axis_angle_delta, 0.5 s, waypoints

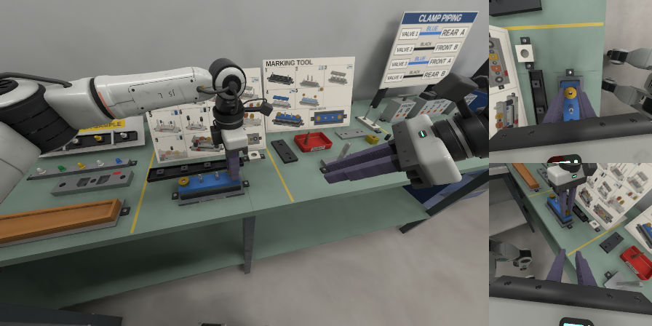R 409 -188 158, 29 60 -74, 90 -44 0, 25. L 482 49 69, 0 0 -100, -94 -35 0, 29. Base. Head 2 44. Camera 152 3 429, 72 3 -70, 4 -100 0

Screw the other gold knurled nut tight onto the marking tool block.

right position: 0.0 0.0 0.0
left position: 0.0 0.0 -0.1; rotation: 0.00 0.00 -1.00 60.2; gripper: 1.7
